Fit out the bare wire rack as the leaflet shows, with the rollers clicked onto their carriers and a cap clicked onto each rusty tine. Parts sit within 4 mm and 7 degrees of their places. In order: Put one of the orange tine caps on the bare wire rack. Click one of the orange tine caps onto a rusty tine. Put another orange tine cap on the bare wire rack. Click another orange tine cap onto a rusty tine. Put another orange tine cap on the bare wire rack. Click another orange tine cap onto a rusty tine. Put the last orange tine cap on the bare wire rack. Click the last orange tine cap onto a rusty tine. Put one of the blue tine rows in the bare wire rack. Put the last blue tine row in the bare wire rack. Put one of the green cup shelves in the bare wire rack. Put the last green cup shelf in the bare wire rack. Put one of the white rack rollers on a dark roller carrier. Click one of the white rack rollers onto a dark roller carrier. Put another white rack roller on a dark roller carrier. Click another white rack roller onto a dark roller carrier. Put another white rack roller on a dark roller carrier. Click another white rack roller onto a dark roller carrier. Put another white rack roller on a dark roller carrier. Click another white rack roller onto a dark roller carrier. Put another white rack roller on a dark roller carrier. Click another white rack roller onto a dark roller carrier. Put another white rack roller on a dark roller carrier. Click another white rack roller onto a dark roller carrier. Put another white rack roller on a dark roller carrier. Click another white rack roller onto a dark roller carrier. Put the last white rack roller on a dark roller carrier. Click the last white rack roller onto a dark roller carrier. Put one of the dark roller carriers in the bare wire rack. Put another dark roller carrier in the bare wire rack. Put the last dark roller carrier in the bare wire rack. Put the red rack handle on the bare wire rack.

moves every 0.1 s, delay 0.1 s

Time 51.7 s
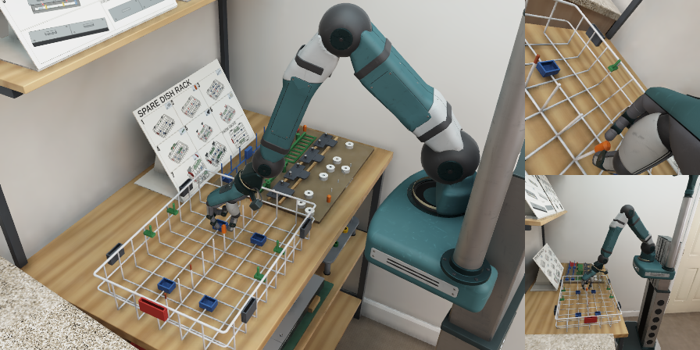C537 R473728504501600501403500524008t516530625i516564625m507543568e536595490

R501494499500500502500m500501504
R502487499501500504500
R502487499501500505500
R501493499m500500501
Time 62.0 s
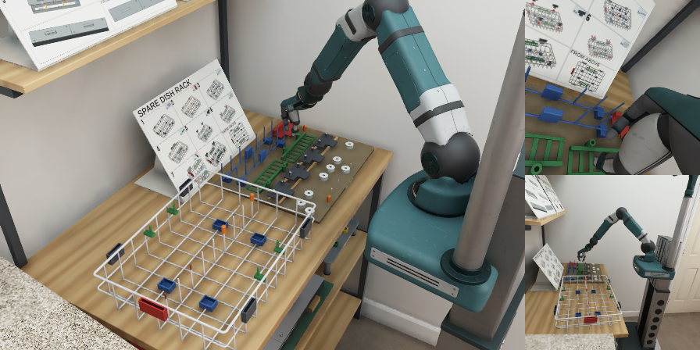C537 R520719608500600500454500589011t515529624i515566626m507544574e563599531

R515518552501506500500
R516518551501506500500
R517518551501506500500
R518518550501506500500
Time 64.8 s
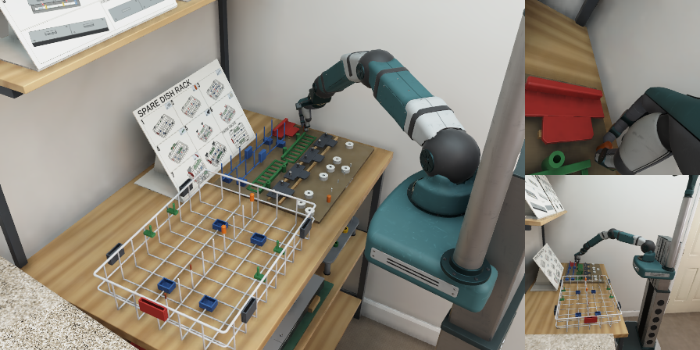C537 R535744654500600500471499596002t515534624i516558626m507544574e569645555

Rt501506498i501494497m500500497
Rt501507498i501493497
Rt501508498i501493498m500500497
Rm500500497
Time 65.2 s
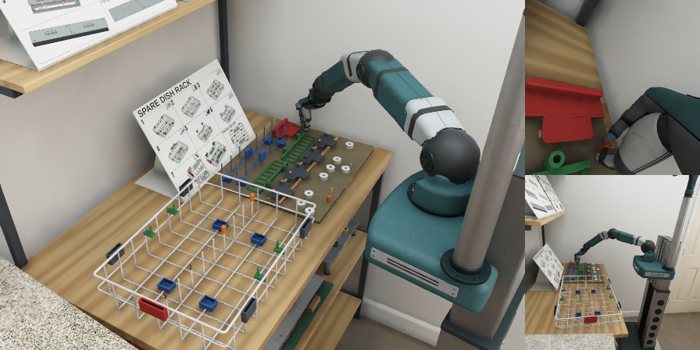C537 R535744654500600500471499596001t515534624i516556625m507544572e569645555

Rm500500497
Rm500500497
R500498500
R499487498m500500497
R498477493500499500500
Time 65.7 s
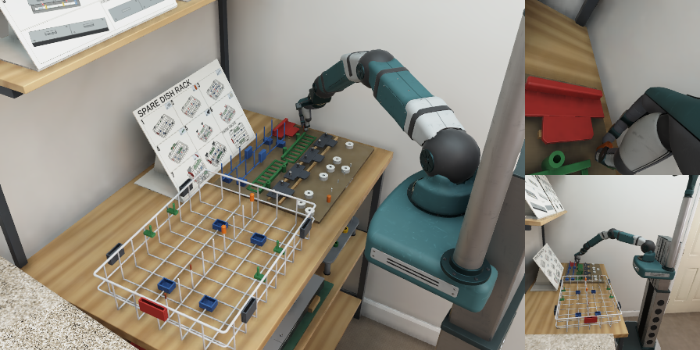C537 R535744654500600500471499596000t515535624i516556625m506544568e569645555

R491475478500497500500
R485481462500496500500m500500497
R481485451500495500500
R481487447499494500500
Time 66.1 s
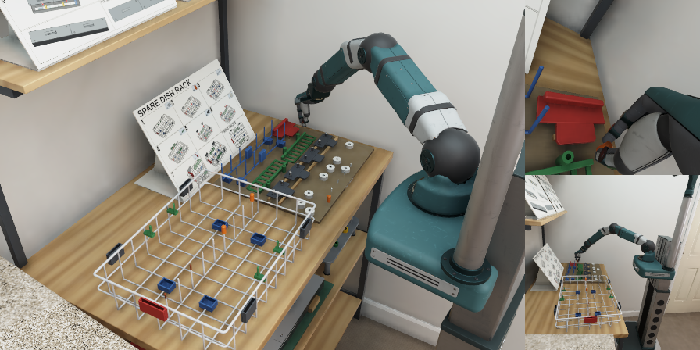C537 R532735646500600501468499595000t515535624i516556625m507544565e568631552

R482488445499494500500m500501498
R483488445499494500500
R485488443499494500500
R487488443499494499500
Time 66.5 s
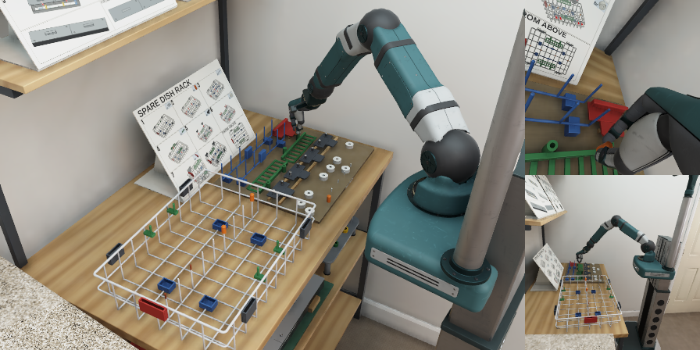C537 R525730624499600501461499592001t515535624i516556625m507545563e564614542

R490488443499493500500
R491487442499493500500
R493487442499494500500
R494487442499493500500
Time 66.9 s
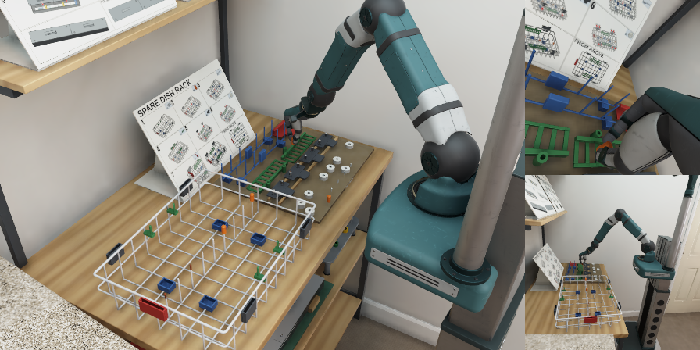C537 R522725601500600501452499588001t515535624i516556625m507545562e563601532

R491488443499492500500
R486490444499491500500
R478493446499490500500
R470495449499488500500
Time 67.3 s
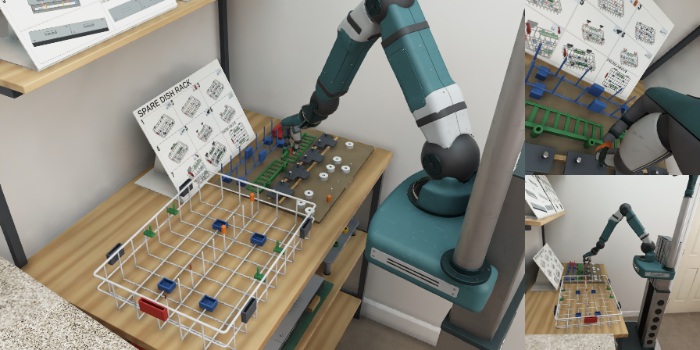C537 R519720578500600501443499582001t515535624i516556625m507545562e562591520

R463497452499487500500
R459499455499486500500
R458500455499486500500
R458500453499486500500
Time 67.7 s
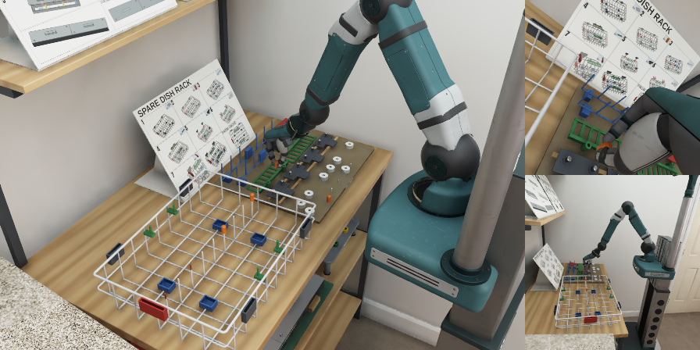C537 R506718559500600501430499571001t515535624i516556625m507545562e558588511

R461500451500486501500
R463500449500486501500
R466500447499486500500
R468500445499486500500
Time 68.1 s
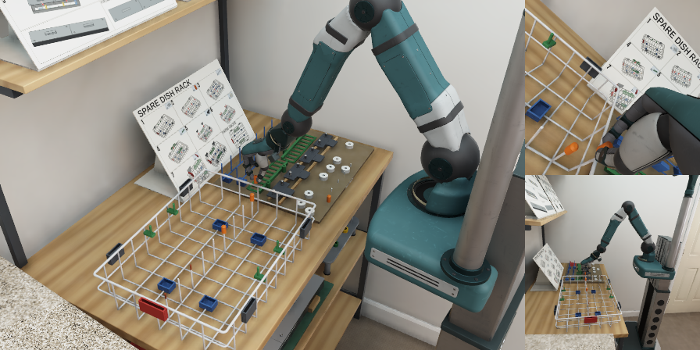C537 R491718540500600501417499556001t515535624i516556625m507545562e551588503

R471500444500486501500
R472500444500486501500
R472500444499486500500
R471500445499487500500
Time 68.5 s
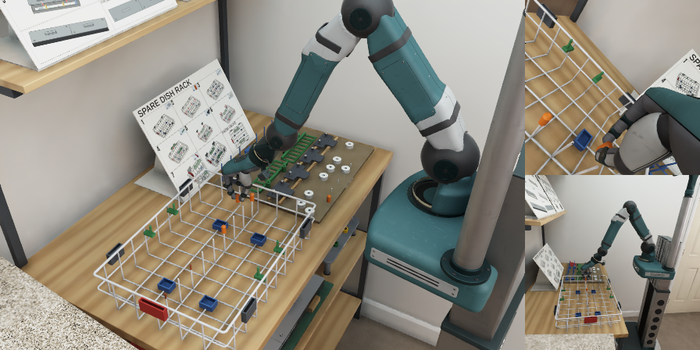C537 R480718519499600501408499539001t515535624i516556625m507545562e546588495

R470501445499487500500
R470501445499487500500
R470500444500487501500
R472500444500488501500
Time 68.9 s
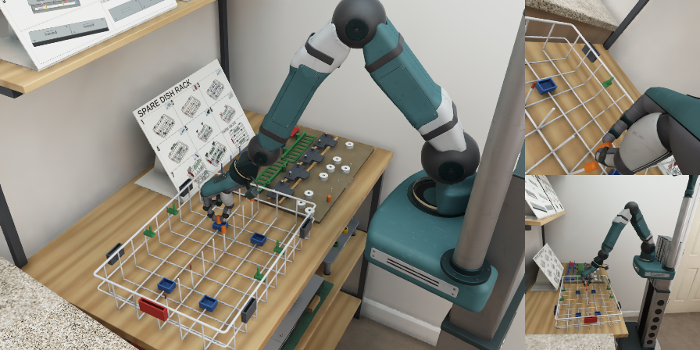C537 R468719498500600501402500521001t515535624i516556625m507545562e541590486

R474500444499488500500
R477502447499489500500
R484510458499492500500
R491517473500495501500
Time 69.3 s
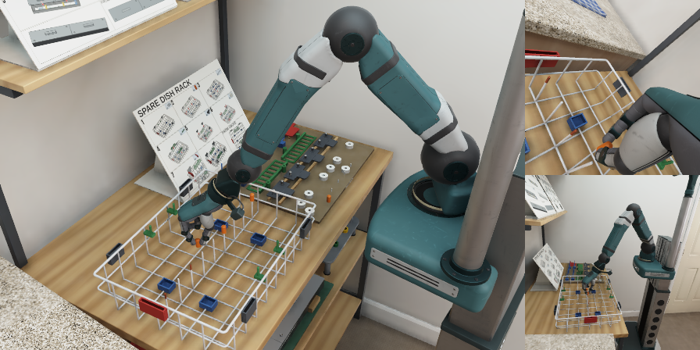C537 R458719477500600500400500504001t515535624i516556625m507545562e536593477

R497514487
R499506494
R500500497500500500500
R500500499500500500500
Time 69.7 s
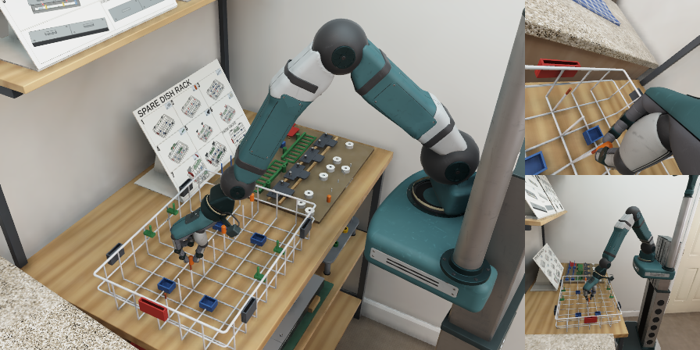C537 R456724470499600500400499499001t515535624i516556625m507545562e532597474

hold
R499500500499501500500
R498499500498503500500
hold
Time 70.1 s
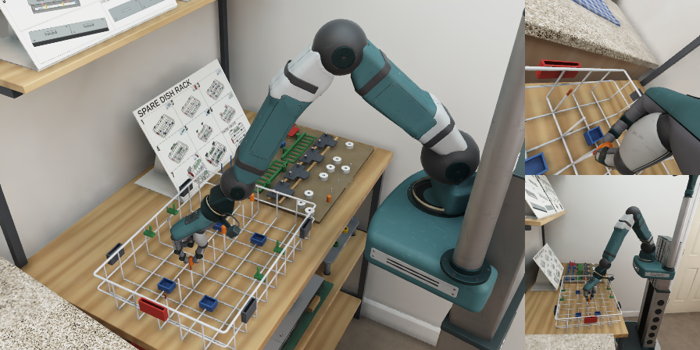C537 R455724470499600500400499500001t515535624i516556625m507545562e532597474

R500499500
hold
hold
R500500500501499501500
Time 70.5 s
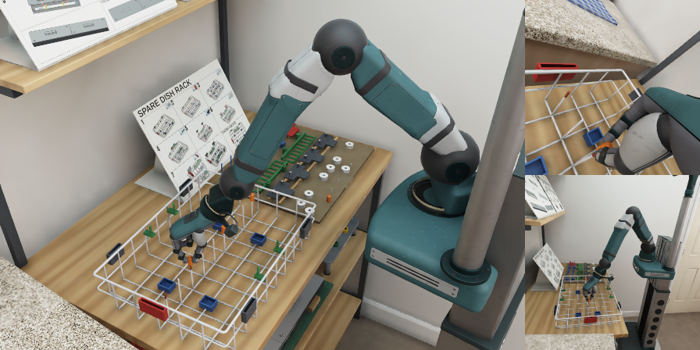C537 R455723470499600498400499502001t515535624i516556625m507545562e532597474

R500500501501498502500
R501500501501499502500
hold
R500499500
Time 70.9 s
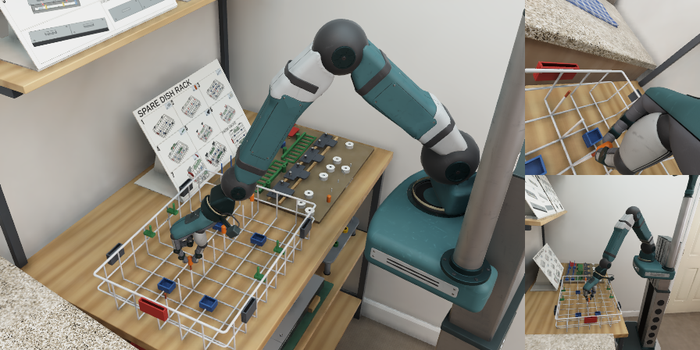C537 R455723470497600499400497500001t515535624i516556625m507545562e532597474

hold
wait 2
R500502500
R500504501
R500505501
